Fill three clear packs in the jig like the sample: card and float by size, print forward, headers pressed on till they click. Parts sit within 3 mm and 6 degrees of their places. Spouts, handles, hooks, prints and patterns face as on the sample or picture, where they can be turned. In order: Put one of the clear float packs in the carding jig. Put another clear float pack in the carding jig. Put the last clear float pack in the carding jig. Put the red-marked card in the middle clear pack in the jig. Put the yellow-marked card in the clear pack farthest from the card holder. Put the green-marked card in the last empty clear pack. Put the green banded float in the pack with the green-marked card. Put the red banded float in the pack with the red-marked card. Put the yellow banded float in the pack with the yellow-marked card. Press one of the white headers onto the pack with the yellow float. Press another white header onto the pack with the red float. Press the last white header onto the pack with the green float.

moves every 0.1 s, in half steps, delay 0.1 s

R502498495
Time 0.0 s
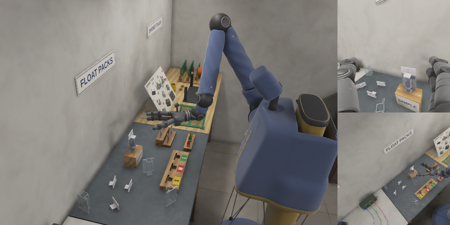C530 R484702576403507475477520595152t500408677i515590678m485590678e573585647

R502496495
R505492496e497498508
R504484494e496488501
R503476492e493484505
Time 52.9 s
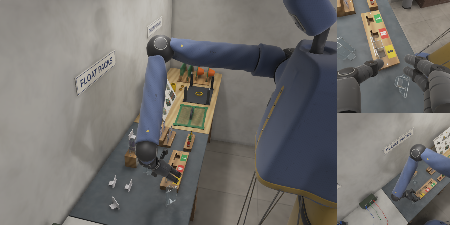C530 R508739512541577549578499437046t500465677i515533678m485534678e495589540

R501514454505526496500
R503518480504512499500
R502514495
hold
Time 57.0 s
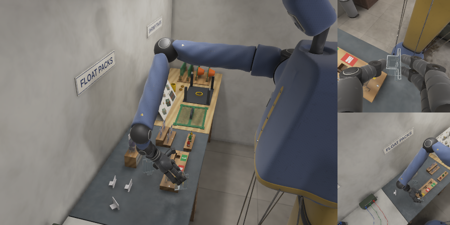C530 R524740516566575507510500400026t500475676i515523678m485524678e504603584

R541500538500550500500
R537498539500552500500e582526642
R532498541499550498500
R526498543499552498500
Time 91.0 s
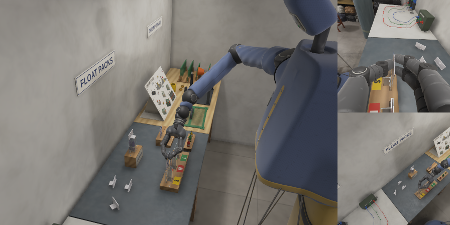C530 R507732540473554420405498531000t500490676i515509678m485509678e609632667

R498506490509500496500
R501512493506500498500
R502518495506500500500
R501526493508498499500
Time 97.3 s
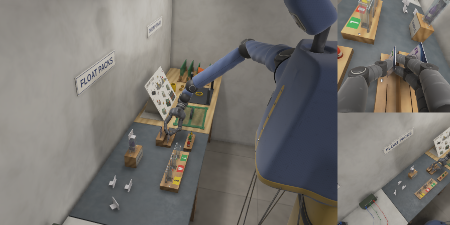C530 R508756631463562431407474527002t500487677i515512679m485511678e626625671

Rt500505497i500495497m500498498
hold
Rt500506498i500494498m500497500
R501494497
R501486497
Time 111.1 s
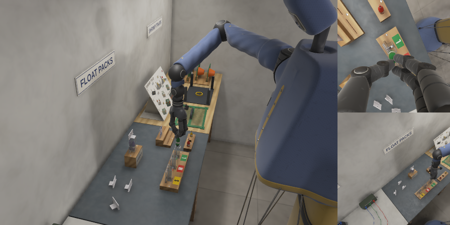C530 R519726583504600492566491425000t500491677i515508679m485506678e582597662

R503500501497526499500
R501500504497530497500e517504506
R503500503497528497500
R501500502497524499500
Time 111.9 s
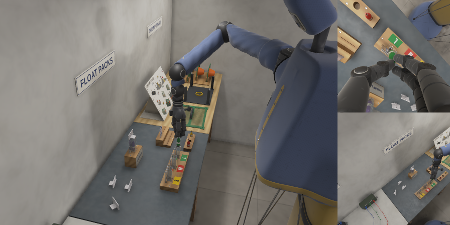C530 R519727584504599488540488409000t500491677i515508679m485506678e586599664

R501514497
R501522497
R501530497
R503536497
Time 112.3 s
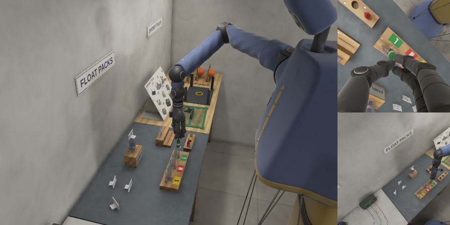C530 R519731584504599488539487409000t500491677i515508679m485506678e585602664

R501538497e495518498
R501536497e492514497
R501528497
R503522497
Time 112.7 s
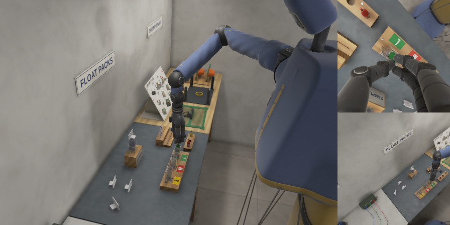C530 R519738584504599488539487409000t500491677i515508679m485506678e583604663

R501514497
R501508497t500502499i500496498
R501502497t500501500i500499500
Rt500499500i500501500m500501500
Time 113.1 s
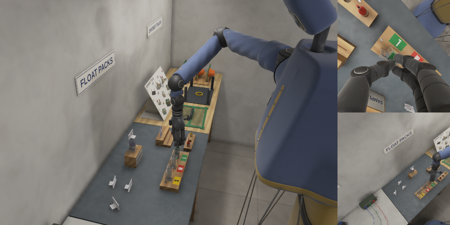C530 R519743584504599488539487409000t500491677i515509679m485506678e583606663

Rt500498500i500502500m500503500
Rt500497500i500503500m500504500
Rt500496500i500504500m500505500
Rt500491499i500509499m500509500
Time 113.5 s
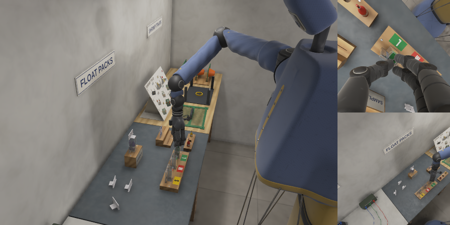C530 R519743584504599488539487409000t500489677i515511679m485509677e583607663

Ri500507499
Rt500495500i500504499
hold
Rm500501501
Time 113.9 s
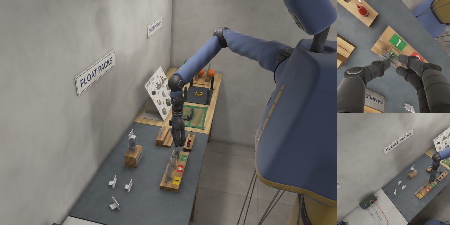C530 R519743584504599488539487409014t500481677i515518678m485517677e583607663

hold
hold
hold
R502488499
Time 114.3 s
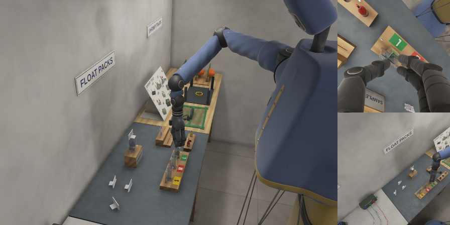C530 R519743584504599488539487409014t500481677i515518678m485518678e583607663

R505480502
R516478519501494502500
R532486541503490501500
R544500562503486501500
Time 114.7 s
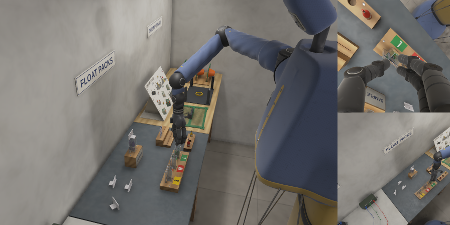C530 R522739589504599489542488410014t500481677i515518678m485518678e589605665

R550512572503484501500e579496525
R553516578503482503500
R552516576503482503500
R546518566503484503500
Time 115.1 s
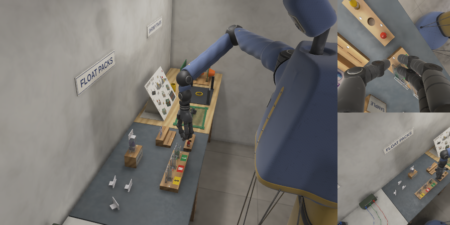C530 R531742604503599490552490415014t500481677i515518678m485518678e601605669

R536524552503488501500e551502510
R521524530503492501500
R509520512
R504512500
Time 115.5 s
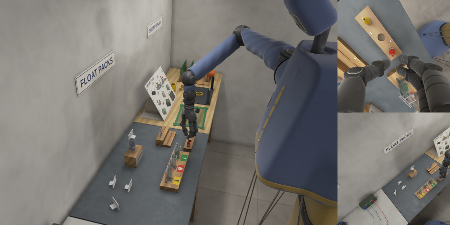C530 R537748614503600492559492420014t500481677i515518678m485518678e612606671

hold
hold
hold
hold
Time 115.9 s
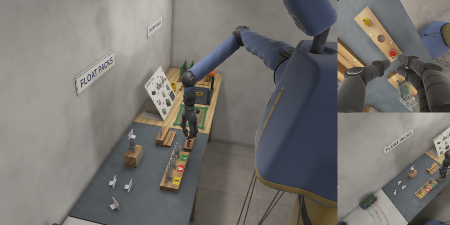C530 R538749614503600492559492419014t500481677i515518678m485518678e613606671

hold
R499496496
hold
hold
hold
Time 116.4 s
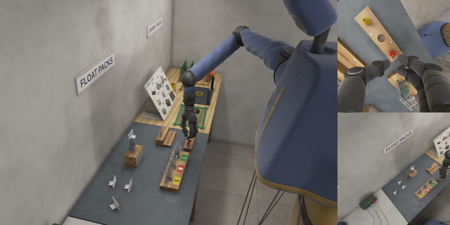C530 R537749614503600492559492419014t500481677i515518678m485518678e612606671

R503508497
R503520497498500501500
R501526497
R502524499
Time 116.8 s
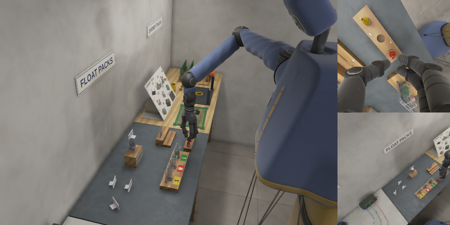C530 R537751613503600491559492419014t500481677i515518678m485518678e612607671

R502514499501500502500
R501502497
hold
Rt500505500i500496500m500495500
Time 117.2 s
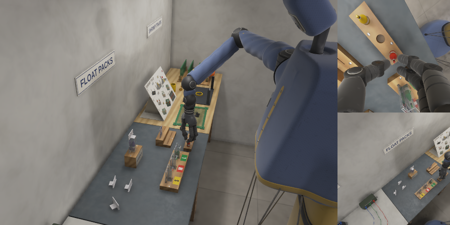C530 R537755614502600491559492420014t500481677i515518678m485518678e611609671

Rt500506500i500495500m500494500
Rt500506500i500495500m500494500
Rt500506500i500495500m500494500
Rt500506500i500495500m500494500
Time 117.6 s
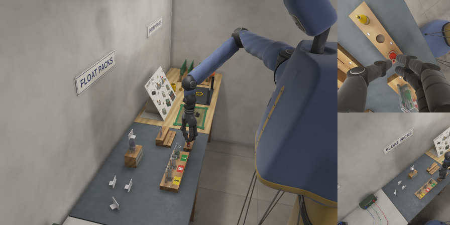C530 R537755614502600491559492420005t500486677i515514678m485513678e611609671

Ri500495500
Rt500503499i500498499m500497499
Rt500503498i500498498
Rt500504498i500496499m500497499
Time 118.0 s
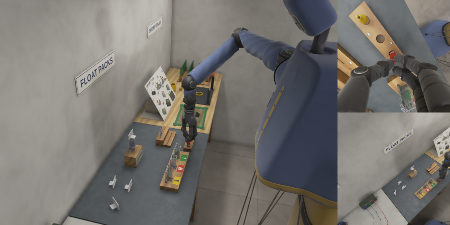C530 R537755614502600491559492420000t500491677i515510679m485507678e611609671

Ri500496499
hold
R501494497
R501484497
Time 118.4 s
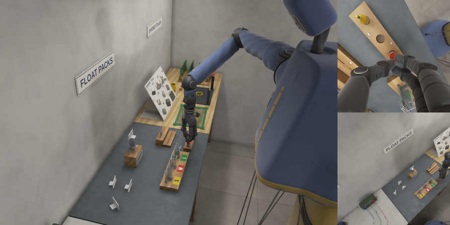C530 R537755614502600491559492420000t500492676i515510678m485506678e611609671

R501470497
R500444494
R497420486
R489410466500498500500e496466500
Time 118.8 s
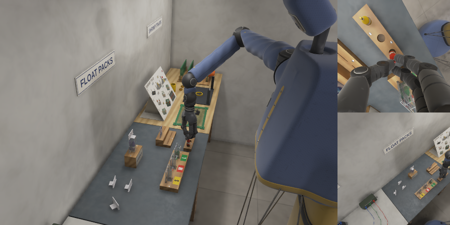C530 R537746613501600491559492419000t500492676i515510678m485506678e615606671

R478412444499496498500
R467430423501494497500
R461450408501494497500
R456464401500494500500e408484479
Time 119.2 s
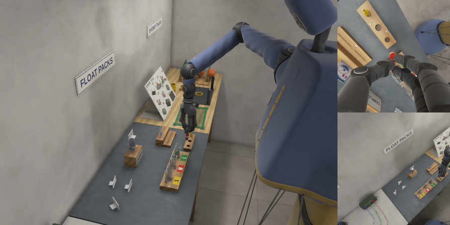C530 R533732603502600492561492421000t500492676i515510678m485506678e608600670

R458470400500494500500
R459470398500494500500
R460470400500494500500e402490464
R458470400498494501500e404488459
